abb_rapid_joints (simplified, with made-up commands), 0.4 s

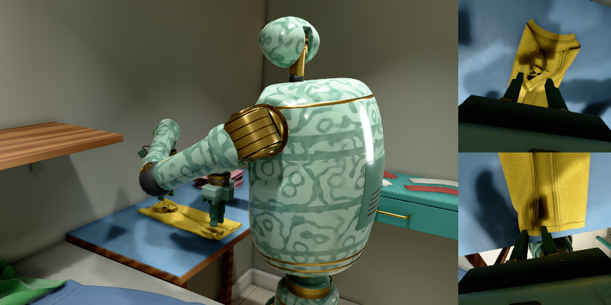R joints 84 4 -101 116 103 -104 -33, 285 41 50, 1 0 -100, 0 -100 0, 25. L joints 66 4 -59 78 101 -135 -69, 510 6 75, 0 0 -100, 1 -100 0, 43. Torso joints 298. Base. Camera -347 1035 566, 50 -83 -25, -85 -52 4
T_ROB_R: MoveAbsJ [83.6,3.5,-101.5,115.7,102.9,-103.9,-33.1], v10, fine, tool0;
T_ROB_R: g_MoveTo 24.9;
T_ROB_L: MoveAbsJ [66.3,3.7,-59.4,77.8,101.2,-135.1,-69.4], v10, fine, tool0;
T_ROB_L: g_MoveTo 42.9;
Set_torso [298.4];
Set_base [0.0,0.0,0.0];

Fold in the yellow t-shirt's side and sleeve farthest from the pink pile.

T_ROB_R: MoveAbsJ [83.5,2.4,-101.7,114.7,103.2,-103.9,-32.9], v20, fine, tool0;
T_ROB_R: g_MoveTo 17.9;
T_ROB_L: MoveAbsJ [66.5,4.3,-59.5,78.5,101.6,-135.0,-53.8], v10, fine, tool0;
T_ROB_L: g_MoveTo 39.9;
